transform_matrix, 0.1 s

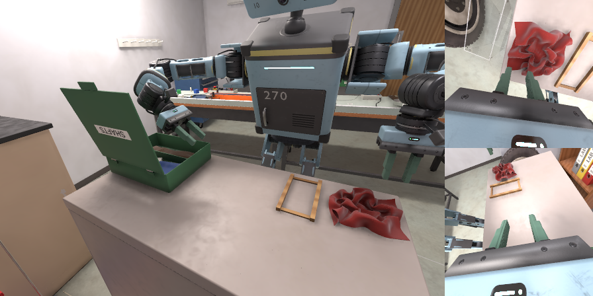R 468 -199 170, 1 82 -57, 100 -1 0, 43. L 361 334 111, 6 0 -100, 6 -100 0, 31. Base. Camera 943 169 420, -78 -45 -44, -48 88 -5
right matrix: 0.006 1.000 0.008 0.468 0.575 -0.010 0.818 -0.199 0.818 0.000 -0.575 0.170; gripper: 0.043
left matrix: 0.996 0.063 0.064 0.361 0.063 -0.998 0.002 0.334 0.064 0.002 -0.998 0.111; gripper: 0.031
base: 0.000 0.000 0.000

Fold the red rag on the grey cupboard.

right matrix: 0.007 1.000 0.008 0.468 0.575 -0.010 0.818 -0.199 0.818 -0.001 -0.575 0.170
left matrix: 0.993 0.115 0.013 0.348 0.115 -0.993 0.003 0.341 0.013 -0.002 -1.000 0.089
